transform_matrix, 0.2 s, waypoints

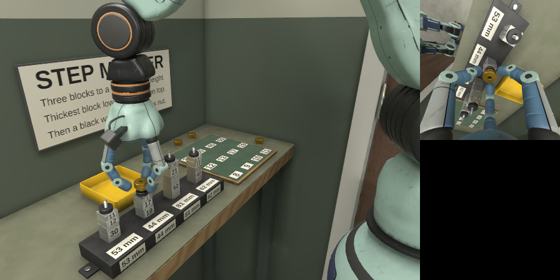R 377 185 90, 0 0 -100, 100 -3 0, 33, tips 0 -25 146, 21 12 146, -21 12 147. Base. Camera 12 482 354, 54 -75 -38, -82 -58 -1
matrix: 0.025 1.000 0.004 0.377 1.000 -0.025 0.003 0.185 0.003 0.004 -1.000 0.090; gripper: 0.033; thumb: 0.000 -0.025 0.146; index: 0.021 0.012 0.146; middle: -0.021 0.012 0.147
base: 0.000 0.000 0.000

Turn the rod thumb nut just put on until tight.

matrix: -0.470 0.883 0.002 0.377 0.883 0.470 0.004 0.185 0.003 0.004 -1.000 0.090; thumb: 0.000 -0.024 0.147
